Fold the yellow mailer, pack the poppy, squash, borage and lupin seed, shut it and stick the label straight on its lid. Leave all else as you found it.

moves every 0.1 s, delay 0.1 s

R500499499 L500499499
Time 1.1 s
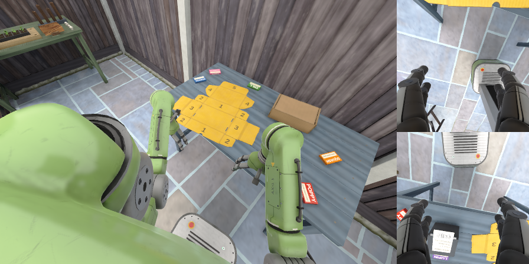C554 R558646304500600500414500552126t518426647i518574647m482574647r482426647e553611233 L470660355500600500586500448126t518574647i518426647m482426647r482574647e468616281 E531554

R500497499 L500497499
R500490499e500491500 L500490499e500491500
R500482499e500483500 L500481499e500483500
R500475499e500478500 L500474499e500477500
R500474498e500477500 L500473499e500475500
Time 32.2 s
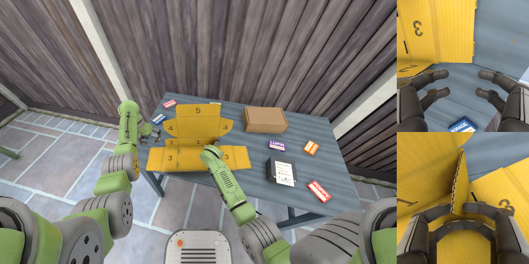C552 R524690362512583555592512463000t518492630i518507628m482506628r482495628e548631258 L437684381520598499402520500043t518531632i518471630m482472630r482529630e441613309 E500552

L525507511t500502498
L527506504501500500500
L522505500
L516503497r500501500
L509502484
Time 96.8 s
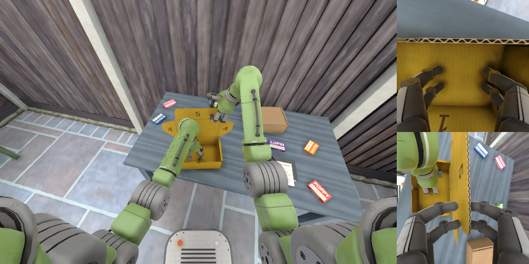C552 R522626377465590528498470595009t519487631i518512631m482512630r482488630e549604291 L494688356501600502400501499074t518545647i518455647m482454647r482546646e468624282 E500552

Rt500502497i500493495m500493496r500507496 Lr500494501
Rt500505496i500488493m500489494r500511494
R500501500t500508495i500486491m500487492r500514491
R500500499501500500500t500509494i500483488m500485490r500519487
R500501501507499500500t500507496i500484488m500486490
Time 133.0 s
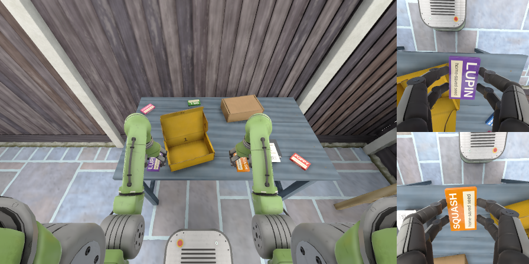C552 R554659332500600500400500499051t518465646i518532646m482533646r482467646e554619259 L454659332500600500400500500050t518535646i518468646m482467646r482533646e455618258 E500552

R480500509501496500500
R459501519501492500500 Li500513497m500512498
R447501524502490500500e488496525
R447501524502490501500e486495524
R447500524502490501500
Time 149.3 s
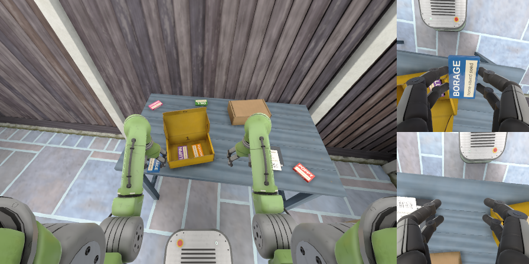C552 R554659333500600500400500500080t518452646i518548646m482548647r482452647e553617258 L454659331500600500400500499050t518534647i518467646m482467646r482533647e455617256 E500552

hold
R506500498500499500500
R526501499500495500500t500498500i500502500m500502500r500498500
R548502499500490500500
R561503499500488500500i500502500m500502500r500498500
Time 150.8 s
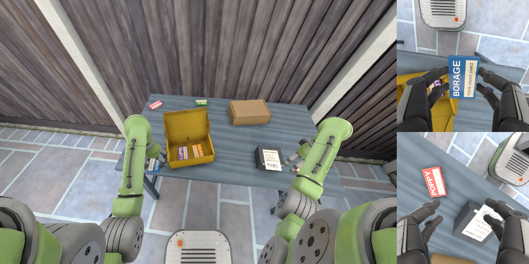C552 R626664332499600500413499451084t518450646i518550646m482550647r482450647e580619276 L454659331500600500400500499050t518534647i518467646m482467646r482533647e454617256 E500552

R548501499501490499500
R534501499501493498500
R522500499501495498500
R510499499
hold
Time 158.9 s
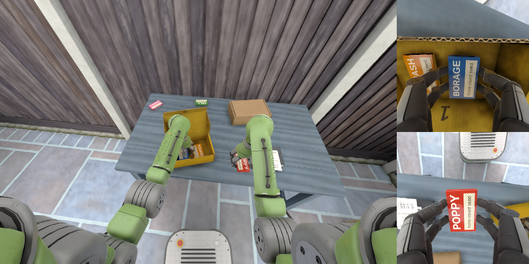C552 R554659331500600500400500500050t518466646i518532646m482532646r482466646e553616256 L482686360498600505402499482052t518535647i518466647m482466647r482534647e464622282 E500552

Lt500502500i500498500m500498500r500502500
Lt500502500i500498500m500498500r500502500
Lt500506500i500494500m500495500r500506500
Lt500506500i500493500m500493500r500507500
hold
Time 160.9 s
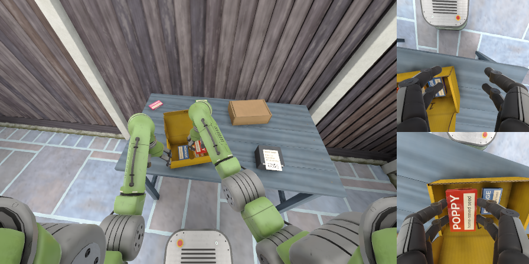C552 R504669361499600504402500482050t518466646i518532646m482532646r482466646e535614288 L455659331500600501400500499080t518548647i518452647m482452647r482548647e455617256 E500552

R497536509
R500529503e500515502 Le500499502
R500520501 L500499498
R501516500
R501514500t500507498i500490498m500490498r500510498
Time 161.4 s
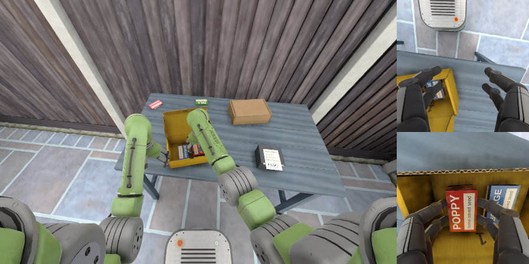C552 R503682364499600505402500481050t518466646i518532646m482532646r482466646e534618290 L454658330500600500400500500080t518548647i518452647m482452647r482548647e455616256 E500552

R501510499t500502500i500497500m500497500r500504500
Rt500499500i500501500m500501500r500499500
Rt500499500i500501500m500501500r500499500
Rt500498500i500502500m500502500r500498500 L501499499
Rt500498500i500502500m500502500r500498500
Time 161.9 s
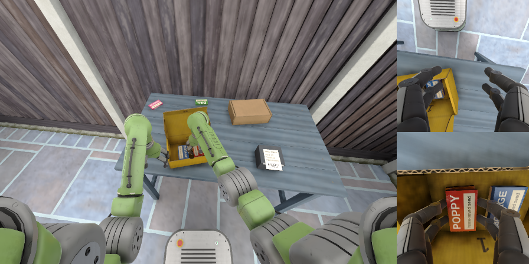C552 R503685364499600505402500481055t518463646i518534647m482534647r482464647e534619290 L454658331500600500400500500080t518548647i518452647m482452647r482548647e455616256 E500552

Rt500495500i500507500m500507500r500495500
Rt500494500i500508500m500508500r500494500
Rt500496500m500506500
hold
R501495498r500499500
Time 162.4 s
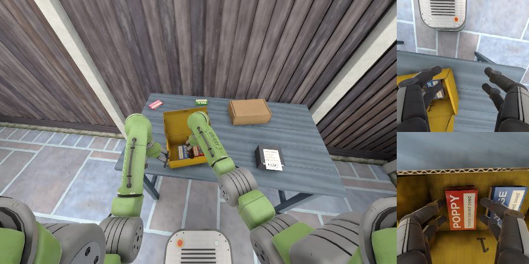C552 R503685364499600505402500481068t518458647i518542647m482542647r482458647e534619290 L454658331500600500400500500080t518548647i518452647m482452647r482548647e455616256 E500552

R502476493
R503454487
R505444484499500500500
R508448484497500499500t500497500i500503500m500503500r500497500
R509460489496500499500m500504500
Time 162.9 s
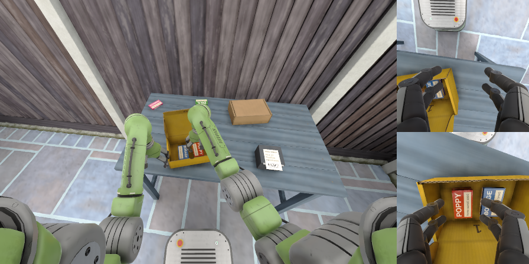C552 R505665359499600504402500481069t518457647i518543647m482542647r482457647e536613286 L454658331500600500400500500080t518548647i518452647m482452647r482548647e455616256 E500552

R507473495496500499500
R504487498
R502495499
R501499499499500500500
hold
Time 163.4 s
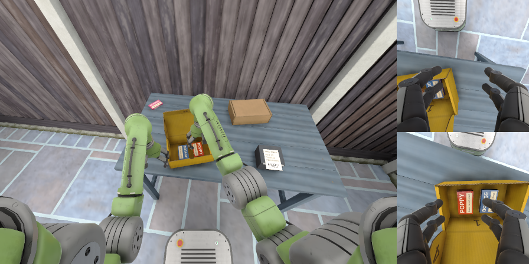C552 R507658357500600501402500481074t518455647i518545647m482545647r482455647e536609286 L454658331500600500400500500080t518548647i518452647m482452647r482548647e455616256 E500552

hold
hold
hold
R501488497504517502500t500506500i500494500m500495500r500506500 L498500505504515497500t500502500i500498500m500498500r500502500
R501475495508534505500t500511500i500489500m500489500r500511500 L496501511508530494500
R500465494510541507500t500512500i500488500m500488500r500512500 L495501514510537492500
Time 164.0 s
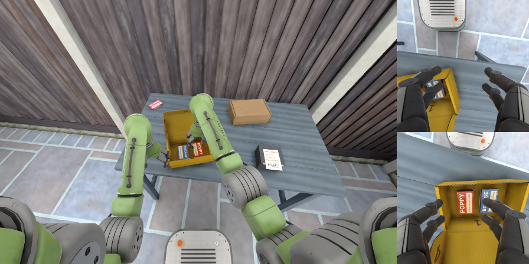C552 R507655357498600504400498497069t518458647i518543647m482544647r482457647e537608283 L454658332503600503401503514081t518549647i518451647m482451647r482549647e454619256 E500552

R498462494510541507500t500502500i500498500m500498500r500502500e504494482 L495501514510538492500e497508504
R495457495509541508500t500507499i500489498m500489498r500511498 L495501514510538492500
R492452496508541510500t500502500i500498500m500497500r500502500 L495502515510538492500
R489448499507540511500t500505499i500493499m500493499r500507499 L495502515510538492500
R486449503506537510500t500514497i500481496m500481496r500519496 L496502515510537492500
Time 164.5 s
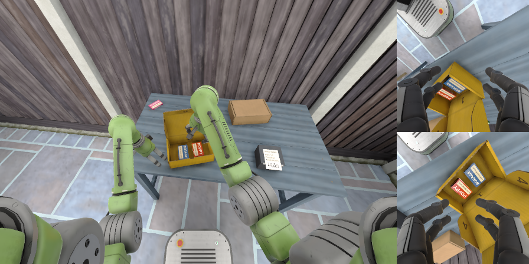C552 R504633356493597524425479562046t518468646i518531646m482531646r482469646e538601276 L452659341524596512432508573083t518550647i518450647m482450647r482550647e451622262 E500552

R483454512503532509500t500503500i500495500m500495500r500505500 L499505516510533493500
R480462523501527507500t500497501i500504501m500504501r500496501 L504509517508529494500
R477472535498522506500 L509513517506521496500
R474480544496517504500 L512515516504514497500
R475489548494513503500 L512514512502507499500
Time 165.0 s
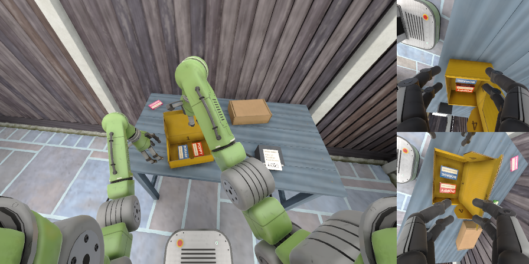C552 R494614367495596529467471590043t518470646i518529646m482529646r482471646e529584290 L454664349539592508477501597083t518550647i518450647m482450647r482550647e448624272 E500552

R478495548493510502500 L511511508
R483503543493507501500 L511510503501500500500
R488507537494504501500 L510510501
R493510526495502500500 L508510500
R497510517497500500500 L505511499
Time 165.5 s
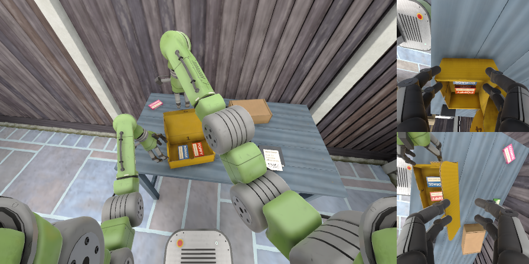C552 R484614388498599516481484597045t518469646i518530646m482531646r482469646e520566312 L459670352540591508481500598083t518550647i518450647m482450647r482550647e449627273 E500552

R499508508 L503508498
R501504503
hold
Re499517505 Le501513501
Re498516505
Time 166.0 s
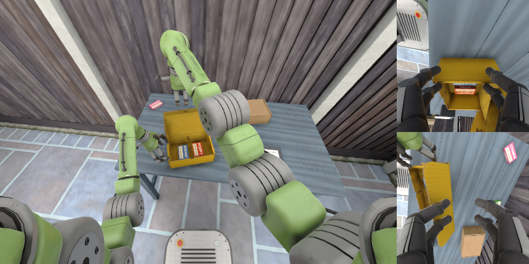C552 R483616392498599514481486597045t518469646i518530646m482531646r482469646e519565315 L459671354541591508481500598083t518550647i518450647m482450646r482550646e449629274 E500552

Re498514504
Re499511504
Re499511504
Lm500501502
R502500499
R503500499
Re499512504 Lm500501502
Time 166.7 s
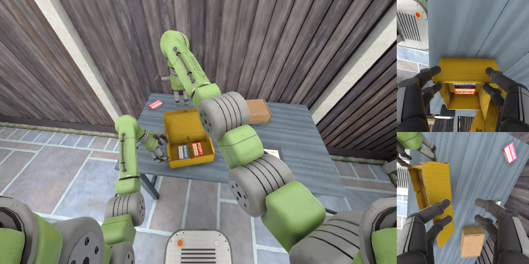C552 R483617392498599514481486597045t518469646i518530646m482531646r482469646e519566315 L459671354541591508481500598083t518550647i518450647m482450646r482550646e449630275 E500552

Re499511504 Le501502497
hold
hold
R502507490497500500500e500510499 Lm500502501e502503497
R503514481494500499500e501518496 Le502502497
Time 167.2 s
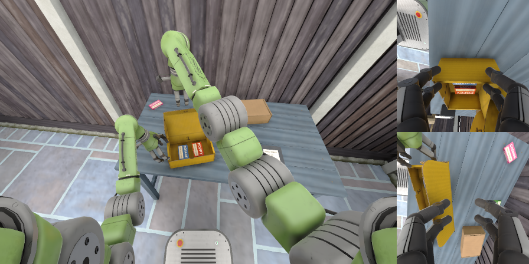C552 R484617392498599514481486597045t518469646i518530646m482531646r482469646e519571315 L459671354541591508482500598083t518550647i518450647m482450647r482550646e449629275 E500552

R505515474495500499500
R506510473
R507509471498500500500 Lr500501501
R506508471
R506510473
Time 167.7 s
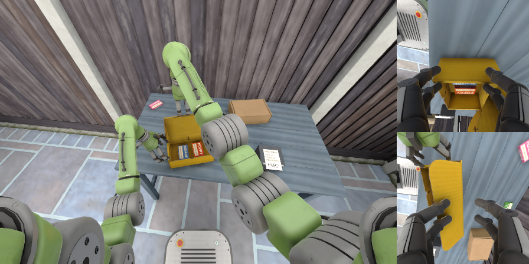C552 R486623379498600508481492598045t518469646i518530646m482531646r482469646e522582306 L459671354541591508481500598083t518550647i518450647m482450647r482550647e449629275 E500552

R506513475
R506514476500500500500
R505514477
R505516482501500500500
R504518486
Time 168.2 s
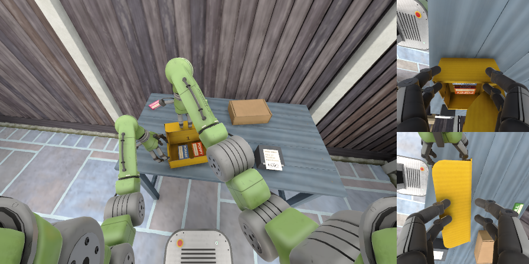C552 R488629367498600509481491598045t518470646i518530646m482531646r482469646e525591296 L459671354541591508481500598083t518550647i518450647m482450647r482550647e449629275 E500552

R503520488501500500500t500498501
R503521489
R503528490501500500500t500499500r500498501 Lr500501500
R503535491502500500500t500501500
R502535493502500500500
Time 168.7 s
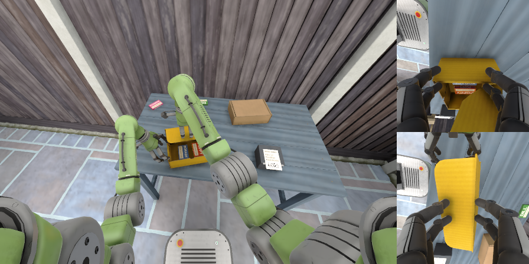C552 R489641361498599511481489597047t518468647i518531646m482531646r482468646e528601289 L459671354541591508481500598083t518550647i518450647m482450647r482550647e449629275 E500552

R502528497502500501500
R501517500
R501508500501500500500r500501500
hold
R501502501t500502499r500502500 Lr500499500
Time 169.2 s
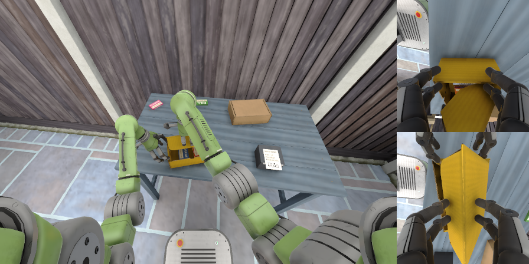C552 R490650360498599514481486597047t518468647i518531646m482531646r482468647e529606287 L459671354541591508481500598083t518550647i518450647m482450647r482550647e449629275 E500552

R501503500501500500500i500500501 Lm500501501
R502510493506500501500
R503517485511500502500
R504521483515501503500t500502500r500503500
R504521485516500504500m500499500
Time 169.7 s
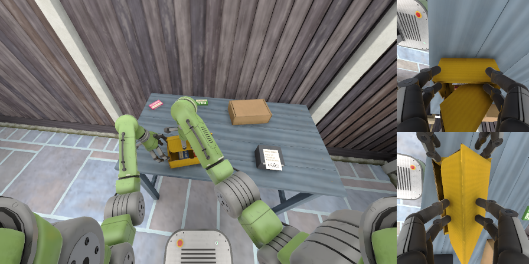C552 R490654356496597524482476595049t518468646i518533647m482532647r482468647e533615276 L459671354541591508481500598083t518550647i518450647m482450646r482550646e449629275 E500552

R503520488516500503500t500503500i500494499m500495499r500505499 L502507498
R503519490514500502500i500493498m500494499r500506499 Lm500501501
R502516492t500501500i500497500m500498500r500502500
R502513493500500500500t500499500i500501500m500501500r500499500
R502511494496500500500t500498500r500498500
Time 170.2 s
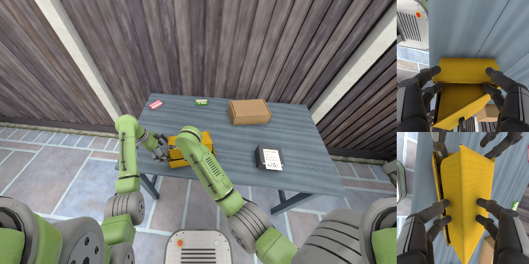C552 R491662351492590543483456588050t518468647i518534647m482533647r482468647e540625264 L459671354541591508481500598083t518550647i518450647m482450646r482550646e449629275 E500552

R502511495494500499500t500500499i500499500r500500499 L501506498
R502510495491500498500t500499500i500499500m500499500r500499500 L498501496
R502508496488500498500t500497500i500501500m500502500r500496500 L495495494r500500501
R502506496487500498500t500491500i500508499m500508500r500491500 L489489494
R502506495486500497500t500492500i500508499m500509500 L484482495
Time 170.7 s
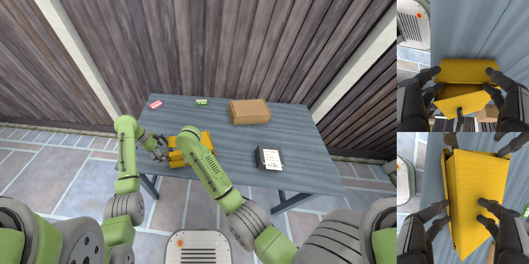C552 R492667348494595530482469593056t518465647i518537647m482536647r482465647e538622267 L458670352541591508481500598083t518550647i518450647m482451647r482550647e448628273 E500552

R501507496484500497500i500507499m500509500 L479478495m500499500e493492502
R500508499483500497500i500504500 L479478495e493493505
R500509501487500498500i500502500e489491523 L486485497m500499499e495494504
R500510501493500499500i500499500 Lr500500499
Rm500501500
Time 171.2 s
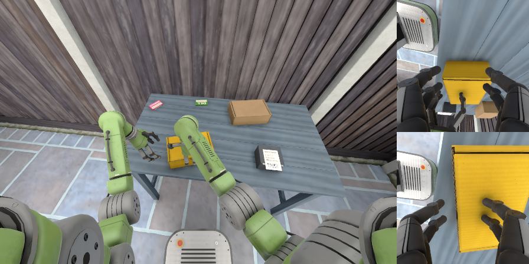C552 R492671347499600507481493598070t518458647i518544646m482545646r482458647e533617278 L449662351540591508481500598083t518550647i518450647m482450647r482550647e446626274 E500552

Rm500501500 L501499499
hold
Ri500498501m500500501
Ri500497501m500499501
R501505498m500499501
R502502498t500503500i500496501m500497501r500503500 L501498499500499501500t500497500i500503500m500503500r500496500
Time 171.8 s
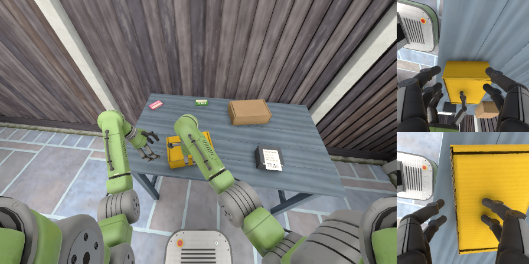C552 R492671347499600507481493598069t518458647i518544646m482544646r482458647e533618278 L449662351540591508481500598083t518550647i518450647m482450646r482550646e445626275 E500552

R505484499499500500500t500508500i500491500m500491500r500508500 L502490495498492502500t500495500i500505500m500505500r500494500
R511465501501499500500t500512500i500488500m500488500r500512500 L504483490496483504500m500505500
R522457505505499501500t500510500i500488500m500488500 L506483485494475505500i500505500m500505500r500494500
R534467507509499502500t500505500i500495500m500495500r500505500 L506489483492471506500t500498500i500505500m500505500r500494500
R547482511512498504500t500502500i500495500m500495500r500503500 L507494482491468507500i500505500m500505500
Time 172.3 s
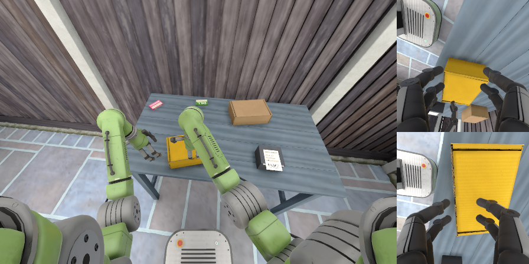C552 R500658349497599513480487597045t518470647i518531647m482532647r482469647e538615274 L450656345530595512451505587072t518545647i518457647m482456646r482542646e449623268 E500552

R556492515514498504500t500503499i500496499m500496499r500504499 L507497482491466507500t500497500i500505500m500505500r500495500
R562498517516498504500t500508498i500490498m500490498r500511498 L507499482491466507500t500496500i500505500m500505500r500495500
R562499517517497504500t500501500i500499500m500499500r500501500 L507499483491466507500t500495500i500505500m500505500r500495500
R562499516517497504500t500498501m500500501r500498501e520521477 L506499483491466507500t500495500i500505500m500505500r500495500
R562498516516498504500m500503501e517519480 L505499483491467507500t500495500i500505500m500505500r500495500
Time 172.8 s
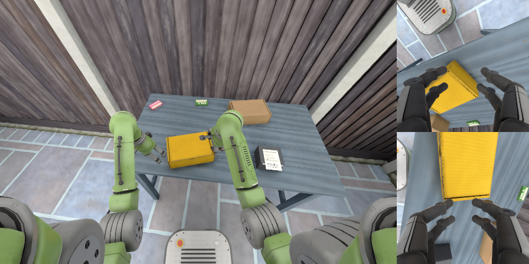C552 R530655358487591539478459589037t518473646i518527646m482527646r482474646e550624263 L453655337511599509409506542060t518540647i518464647m482463646r482535646e453620259 E500552

R562499516516498504500e514516484 L505499484492470507500t500495500i500505500m500505500r500495500
R561499517517498504500e512513488 L505499487493474506500t500495500i500505500m500505500r500495500
R561500517517498504500e511513493 L503499490495481504500t500495500i500505500m500505500r500495500
R561499517517498504500e506507498 L501499494497488502500t500495500i500505500m500505500r500496500e501499502
R562499517517498504500 L501500497498494501500t500495500i500505500m500505500r500496500
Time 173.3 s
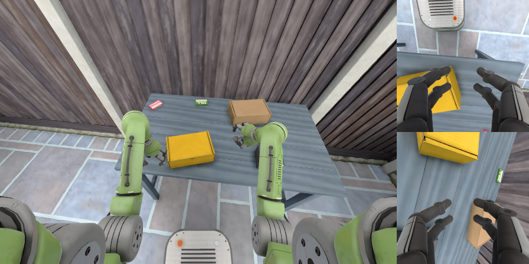C552 R561654368478575562479434572041t518471647i518528646m482529647r482472647e557630258 L454654331500600501400500502045t518532647i518470647m482470647r482529646e454615257 E500552

R562499517517498504500 Lt500495500i500505500m500505500r500496500
R561500517517498504500 Lt500494500i500505500m500505500r500496500
R560500517517498504500 Lt500494500i500505500m500505500r500496500
R555499515515498504500 Lt500494500i500505500m500505500r500496500
R547499513513498503500 Lt500494500i500505500m500505500r500496500
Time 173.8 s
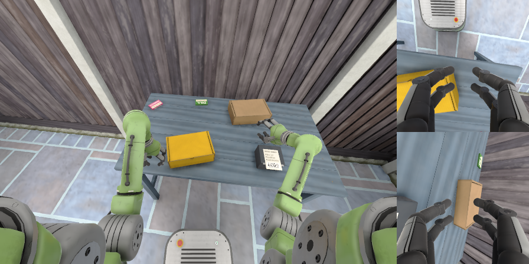C552 R592653378470552580483415550041t518471647i518528646m482529646r482472647e567631265 L454654331499600500400499500029t518523647i518478647m482477646r482523646e454615257 E500552

R533499510509499502500 Lt500494500i500505500m500505500r500496500
R520499506506500501500 Lt500494500i500505500m500505500r500496500
R509499502503500500500 Lt500494500i500505500m500505500r500496500
Lt500495500i500505500m500505500r500496500
Lt500495500i500505500m500505500r500496500
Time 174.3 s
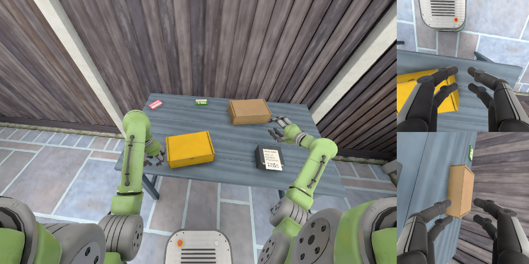C552 R603653381468544584484410541041t518471647i518528646m482529646r482472647e574631269 L454654331499600500400499500013t518514647i518485647m482484647r482518646e454615257 E500552

Lt500495500i500505500m500505500r500496500
Lt500495500i500506500m500505500r500496500
Lt500495500i500506500m500505500r500496500
R498499499 Lt500495500i500506500m500505500r500496500
R497499499 Lt500496500i500505500m500505500r500496500
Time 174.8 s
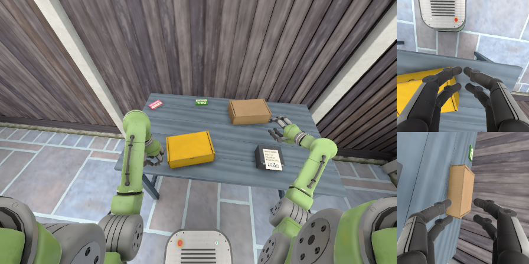C552 R602653381468544584484410541041t518471647i518528646m482529646r482472647e573631269 L454654331499600500400499500000t518507647i518492647m482491647r482512646e454615257 E500552

L498500499m500505500r500496501
Lr500496500
R499499500 Lr500495500
L500499499t500496499i500506498m500503499r500497499
Lt500495498i500508497m500505498r500495498
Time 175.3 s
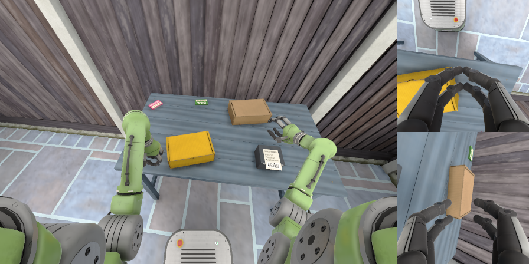C552 R602653381468544584484410541041t518471647i518528646m482529646r482472647e573631269 L454654331499600500400499500000t518506648i518493648m482495647r482508647e454615257 E500552

Li500507497r500496498
Lt500496498i500506497 B499505495
B496515485
B492527472
Li500507497m500505498r500496498 B489539460
Lr500495498 B487549450
